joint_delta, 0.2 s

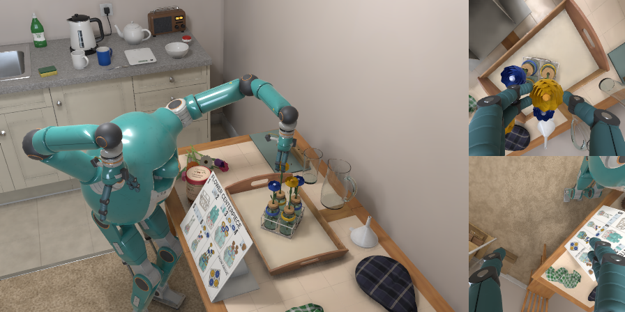R joints 50 146 -13 93 -36 108 96, 282 -429 506, 0 0 -100, 0 100 0, 126, tips 0 -75 146, 12 74 147, -12 74 147. L joints 125 68 -92 83 -68 90 137, 553 241 292, 0 -2 -100, -12 99 -2, 43, tips 0 31 145, 12 -29 146, -12 -29 146. Torso joints 430. Base. Camera 1044 -1218 1454, -35 72 -59, 89 46 2

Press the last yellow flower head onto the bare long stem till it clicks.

R499500500500500500500500 L501500500498501502499502t500502500i500498500m500498500
